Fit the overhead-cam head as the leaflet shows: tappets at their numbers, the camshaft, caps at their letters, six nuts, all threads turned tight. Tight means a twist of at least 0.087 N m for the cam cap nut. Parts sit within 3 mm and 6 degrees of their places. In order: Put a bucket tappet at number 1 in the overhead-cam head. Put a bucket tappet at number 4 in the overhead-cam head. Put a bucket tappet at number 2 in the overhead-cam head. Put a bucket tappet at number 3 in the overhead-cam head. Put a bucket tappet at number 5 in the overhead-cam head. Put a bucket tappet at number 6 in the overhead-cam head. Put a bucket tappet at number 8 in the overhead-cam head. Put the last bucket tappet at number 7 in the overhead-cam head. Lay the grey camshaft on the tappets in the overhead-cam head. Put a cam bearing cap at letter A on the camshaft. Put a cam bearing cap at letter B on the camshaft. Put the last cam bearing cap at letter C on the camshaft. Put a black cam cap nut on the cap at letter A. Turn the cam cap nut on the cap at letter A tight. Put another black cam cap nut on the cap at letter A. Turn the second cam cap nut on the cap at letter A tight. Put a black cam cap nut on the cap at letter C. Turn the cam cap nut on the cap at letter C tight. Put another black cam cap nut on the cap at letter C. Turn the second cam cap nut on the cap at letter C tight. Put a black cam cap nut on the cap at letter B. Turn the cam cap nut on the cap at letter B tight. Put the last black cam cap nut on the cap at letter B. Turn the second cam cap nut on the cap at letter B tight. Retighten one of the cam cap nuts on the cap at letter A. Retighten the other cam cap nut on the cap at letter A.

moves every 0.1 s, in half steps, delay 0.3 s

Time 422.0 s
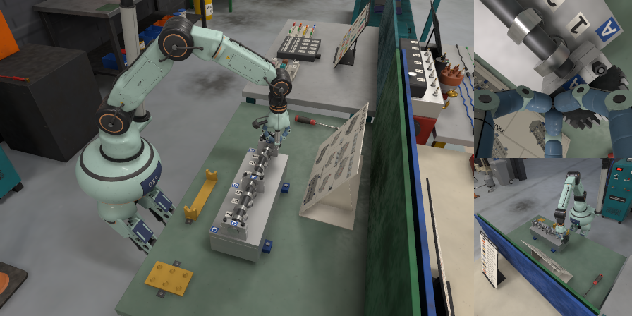C542 R530693488500600501507499600005t500490632i510505632m491506632e451593486

hold
Ri477490478
hold
Rt500513491i481492485m515489486
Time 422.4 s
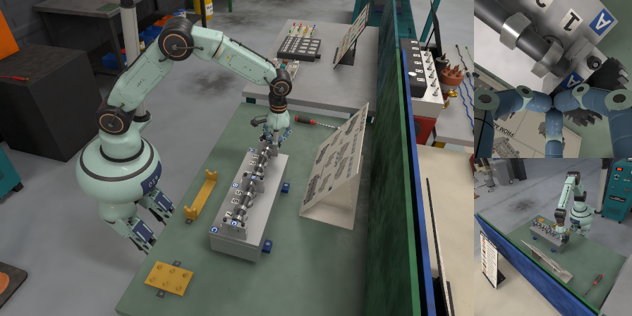C542 R530693488501600501517499598005t500489632i510504633m492506632e451593486

Rt500505497i493497496m506496496
R500502500500500500500t500499500i501500500m499500500
Rt500497500i503502500m497502500
Rt500494500i505503500m495503500
hold
Rt500497500
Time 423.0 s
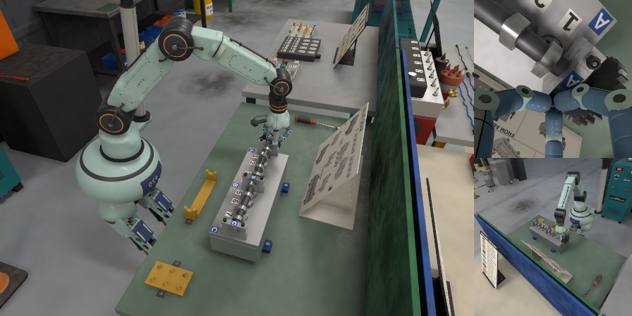C542 R530693488501600501517499599007t500489632i511504633m491507632e451593486

Ri501501500m499500500
Ri500501500m499499500
R500498500500494500500t500501500i498500499m500498500
R499498501499462499500i499500500m500499500
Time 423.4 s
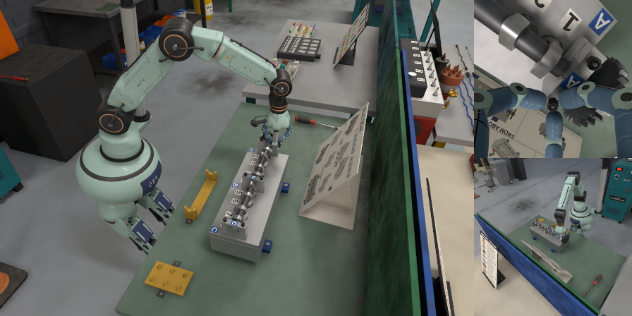C542 R530693488501600501517499598017t500483632i515507633m487509632e451593486

R499500501499432499500t500505500i495498500m504497500
R500500500499448499500
R500500500500480500500t500505500i495498500m504498500
Rt500502500i495497500m504498500
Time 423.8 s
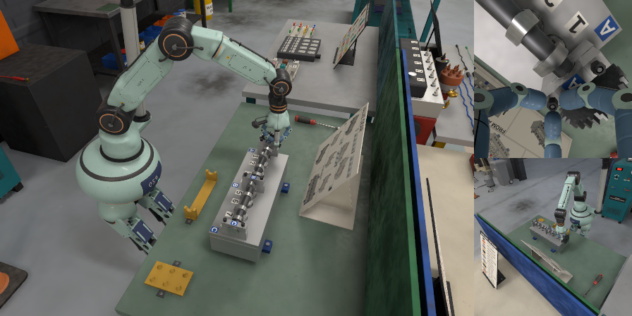C542 R529693488501600501491500600014t500485632i513507633m487507632e451592487

Rt500499500i495497500m501500500
Rt500506495i492495493m508495493
Rt500513490i485491484m516491485
Rt500514490i484491483m517490484
Rt500512492i485491486m515492487
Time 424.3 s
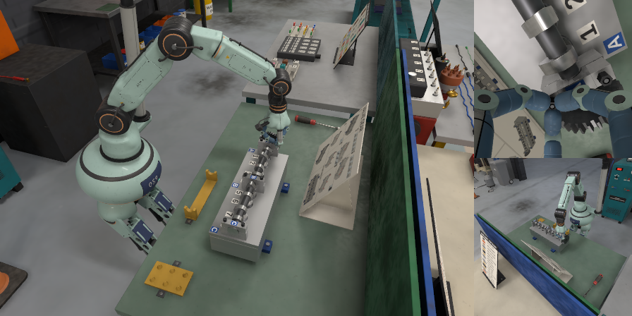C542 R529692488501600501482500598006t500488633i508505634m490505633e451592487

Rt500513491i483490484m517490485
Rt500515489i482489481m519489483
R500500500500502500500t500516487i480488478m521488480
R500500500500516500500
R500500500500530500500
R500500500500532500500
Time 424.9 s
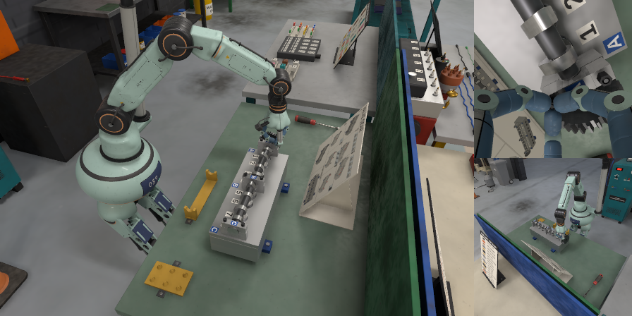C542 R529693488501600501482500598005t500489632i508505633m491505632e451592487

R500500500500528500500
R500500500500524500500
R499500499500520500500
R499500499500518500500i478489478m519486481
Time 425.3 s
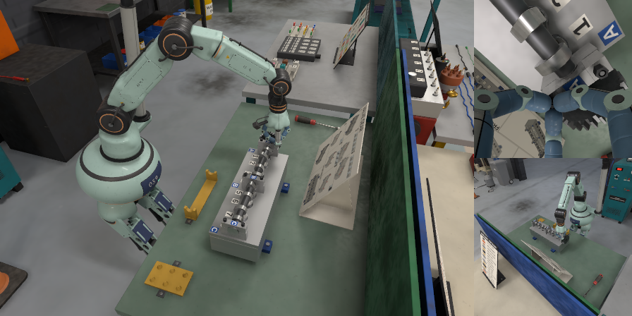C542 R530693488501600500500500600005t500489632i509504633m492506632e451592487

R497500500500520500500
R497500500500520500500
R499500499500518500500
R499500499500512500500i477490477m518484480
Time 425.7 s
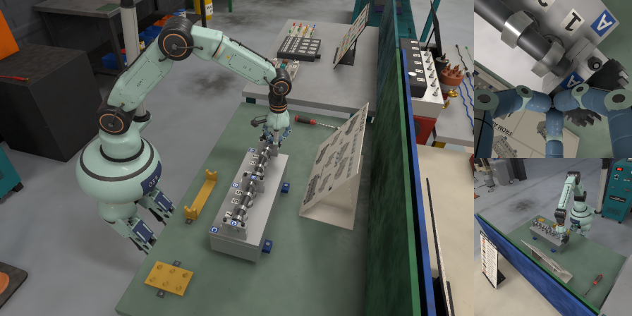C542 R530692488501600500517500599005t500489632i510504633m492507632e451592487

hold
hold
Rt500513491i481492484m515488486
R497502500500502500500t500504497i493497495m505495496
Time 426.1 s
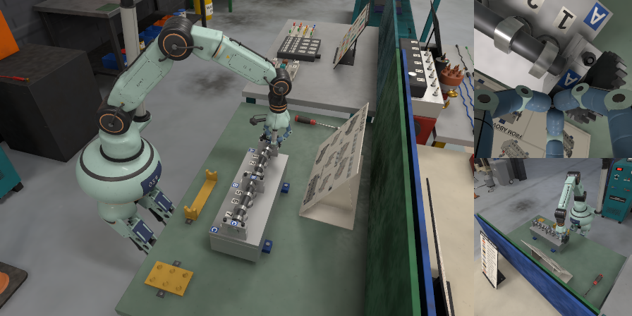C542 R530692488501600500527499596006t500489632i510504633m492507632e451592487

Rt500499500i501500500m499500500
Rt500497500i503502500m497502500
R500502500t500494500i505503500m496502500
hold
R500500500t500498500i503502500m497501500
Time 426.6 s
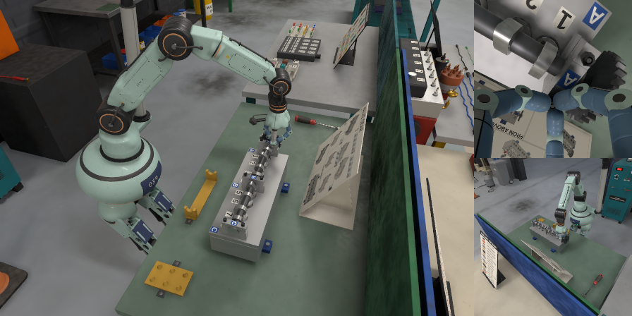C542 R529693488501600500528499596008t500488632i511504633m491508632e451592487

Ri501502500m498500500
R500496500m498499500
R499482499
R495464494500504500500t500494500i504504499m494502500
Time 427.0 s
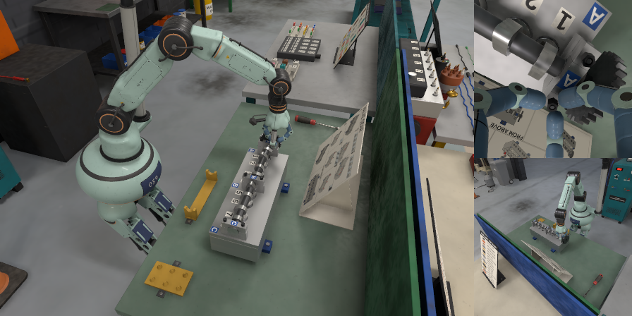C542 R529693488501600500528499596016t500484632i515507633m487509632e451592487

R480446483500518500500t500484501i515509502m484508502
R465432470501534501500t500481508i522513513m477513513
R455424462501542501500t500479513
R453420459500544503500t500487511
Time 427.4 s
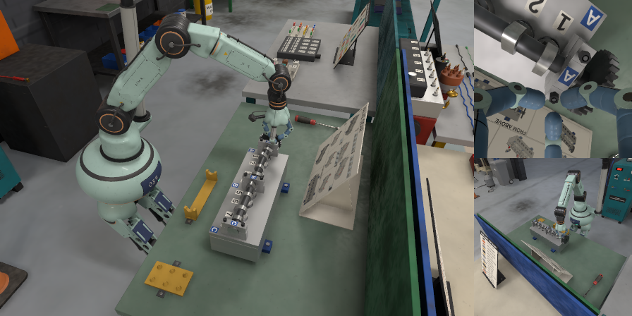C542 R528686486502600500534499594028t500478633i519511633m481511633e447589486

R451420461500544503500
R455426462499542501500t500497502
R465442470499534501500t500499499
R476462479500522503500t500500499
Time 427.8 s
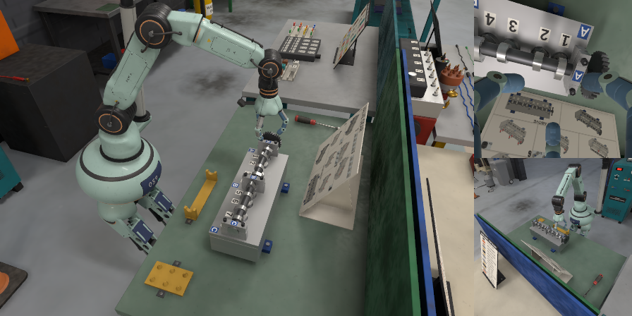C542 R517669478501600501562499579070t500458646i537521645m462522645e435580483

R488480489500512503500
hold
hold
hold
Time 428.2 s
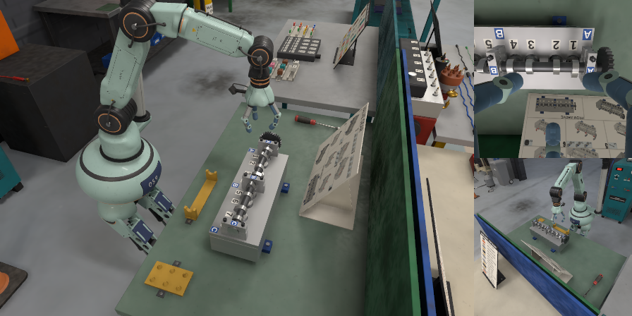C542 R512660473500600500575500566070t500457645i537521646m462522645e428577483

hold
hold
hold
hold
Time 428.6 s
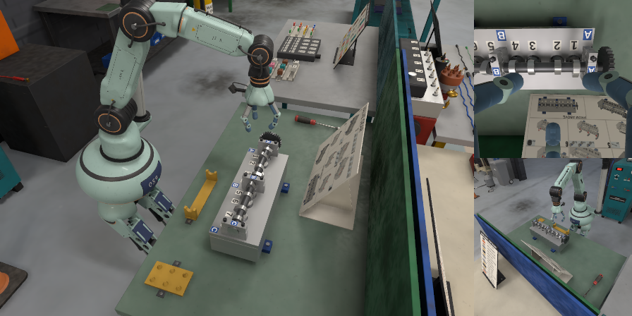C542 R512659473500600500575500566070t500457645i537521646m462522645e428577483

hold
hold
hold
hold
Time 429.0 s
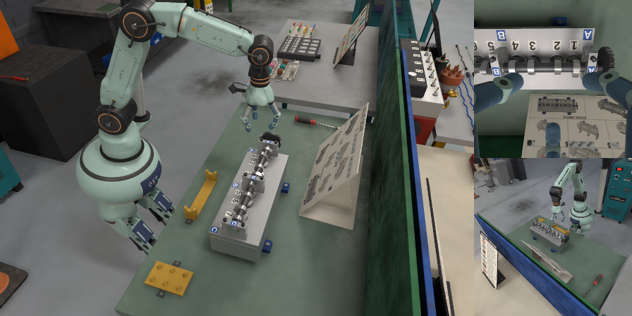C542 R512659473500600500575500566070t500457645i537521646m462522645e428577483

done
